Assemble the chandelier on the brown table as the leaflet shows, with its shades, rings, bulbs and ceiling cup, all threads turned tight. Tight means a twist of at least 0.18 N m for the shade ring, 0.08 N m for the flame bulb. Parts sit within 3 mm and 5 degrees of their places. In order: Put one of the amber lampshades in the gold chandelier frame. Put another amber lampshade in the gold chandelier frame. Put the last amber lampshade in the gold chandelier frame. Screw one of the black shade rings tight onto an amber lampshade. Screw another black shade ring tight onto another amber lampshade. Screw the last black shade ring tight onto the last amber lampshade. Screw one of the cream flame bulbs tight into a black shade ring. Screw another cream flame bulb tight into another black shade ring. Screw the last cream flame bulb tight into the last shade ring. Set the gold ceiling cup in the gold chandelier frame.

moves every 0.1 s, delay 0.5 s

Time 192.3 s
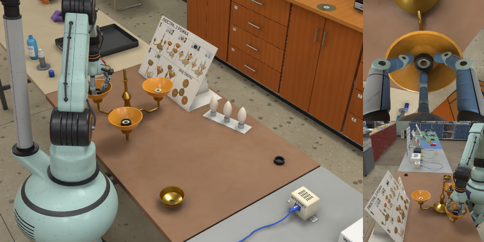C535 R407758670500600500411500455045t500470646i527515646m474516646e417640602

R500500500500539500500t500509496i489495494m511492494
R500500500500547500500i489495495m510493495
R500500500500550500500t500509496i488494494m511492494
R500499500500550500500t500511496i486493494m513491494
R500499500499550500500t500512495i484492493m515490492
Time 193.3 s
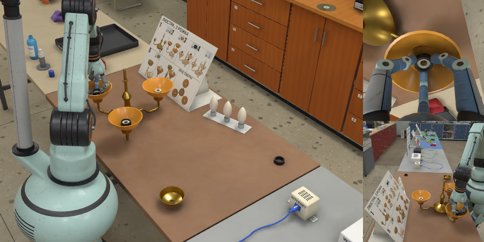C535 R407758670500600500421500562032t500476646i522512646m479513646e417640602

R500500500500551500500
R500499500500550500500
R500499500499551500500
R501500500499550500500
R501500500500550499500
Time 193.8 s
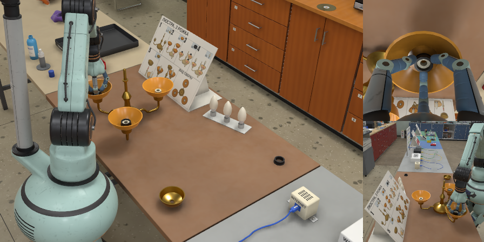C535 R407758670500600500504500600032t500476646i522512645m479512646e417640602

R500500500500550499500
R500500500500550500500
R501500500500550500500
R501500500500551500500
R500500500500551500500
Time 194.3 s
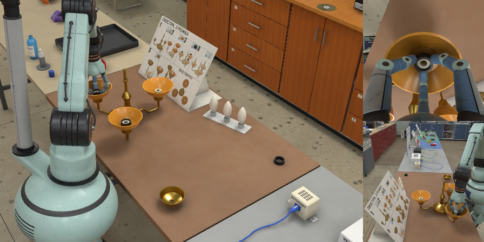C535 R407758670500600500584500555032t500476646i521512645m479512646e417641602

R500500499500550500500
R500500499500549499500
R500500500499543499500
R500500500499535500500
R501500499500520500500
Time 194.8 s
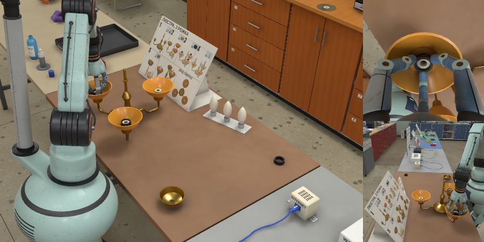C535 R407758670500600500593500464032t500476646i521512645m479512646e417641602

Rt500510496i488494495m512492494
Rt500509496i490496496m510493495
R500499500t500511496i488495495m512492494
Rt500509497i490496496m510494496
R500500500500498500500t500503499i497498499m504498499
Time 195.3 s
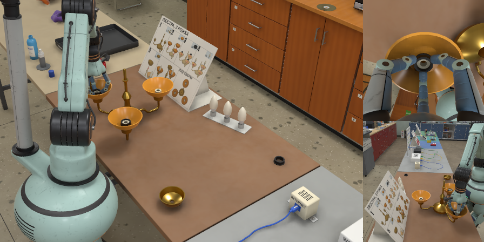C535 R407758670500600500541500409032t500476646i521512645m479512646e417641602

R500500500500495500500t500499500i501500500m499501500
R500500499500492500500t500497500i503501500m498502500
R500500500500488500500t500496500i503502500m497502500
R500500500500477500500
R500500500500465500500i502501500
R500500500500456500500t500499500i502501500m499501500
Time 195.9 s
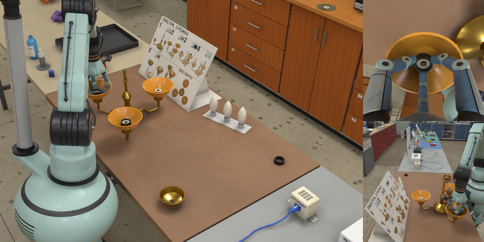C535 R407758670500600500541500409034t500475646i521512646m478512646e417641602

R500500500500449501500t500499500m499501500
R500500500500446501500t500499500m499501500
R500500500500446500500i501501500m499501500
R500500500500446500500t500499500i501501500
R500500500500446500500i501501500
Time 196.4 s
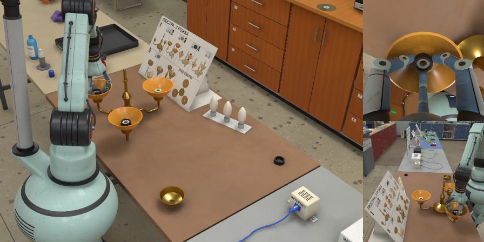C535 R407758670500600500581500442042t500471646i525514646m474514646e416641602

R500500500500446500500i501500500
R500500500500446501500i500500501
R500500500500445501500
R500500500500446500500
R500500500500445500500
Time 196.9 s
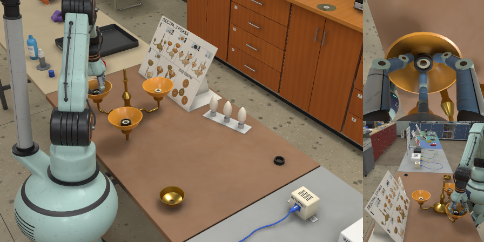C535 R407758670500600500595500531045t500469646i526515646m473515646e416641602

R500500500500446500500
R500500500500447500500
R500500500500446500500
R500500500500445501500
R500500500500445501500
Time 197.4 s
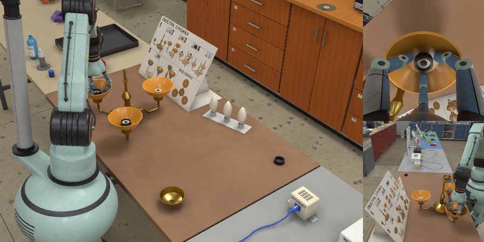C535 R407758670500600500513500599046t500469646i527516647m473515646e417641602

R500500500500445500500
R500500500500445500500
R500500500500445500500
R500499500501447500500
R500499500501455500500
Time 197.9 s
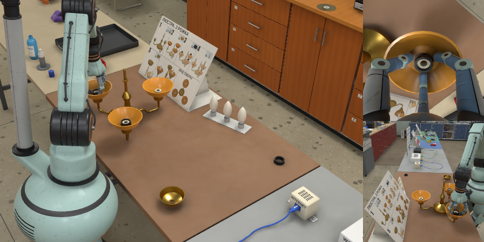C535 R407758670500600500429500571046t500469646i527516647m473515646e417641602

R500500500500465500500
R500501500500480500500
R500500500500493500500
hold
hold
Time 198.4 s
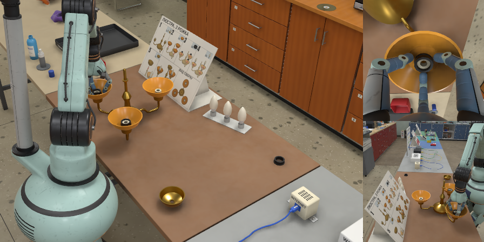C535 R407758670500600500404500471046t500469646i527516647m473515646e417640602

R500500500500503500500t500505500i495497500m505498500
R500500500500505500500t500511500i489494500m510495500
R500500500500507500500t500511500m510495500
R500500500500509500500t500501500i497498499m502499499
R500501500500518500500t500504497i491495495m508494495
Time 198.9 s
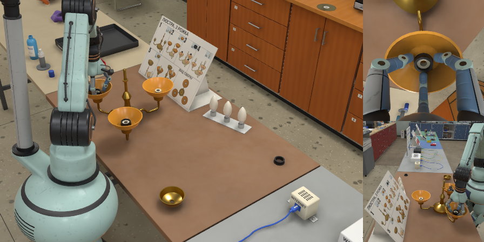C535 R407758670500600500411500454046t500469646i527516647m473515646e417640602

R500501500500529500500t500510495i484491491m515490492
R500500500500539500500t500512494i482491490m517489491
R500500500500547500500m516490492
R500500500500551500500i483492492
R500500500499549500500
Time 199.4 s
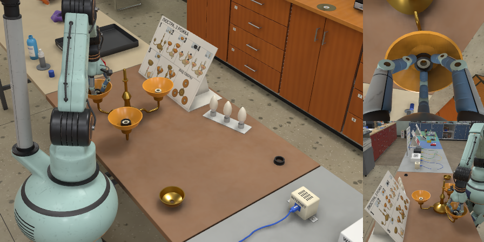C535 R407758670500600500406500467035t500475647i522512648m478514647e417640602

R500500500499550500500
R501500500500551500500
R501500500500550500500
R501500500500551500500
R501500500500551500500
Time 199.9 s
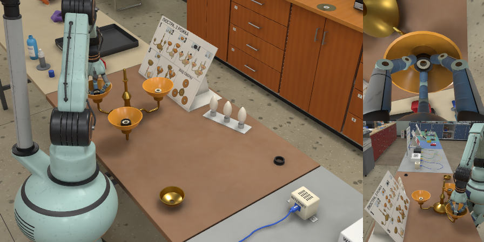C535 R407758670500600500411500545032t500476645i521512646m479513646e417641602

R500500500500550500500
R501500500499550500500
R501500500499550500500
R501500500500550500500
R500500499500551500500
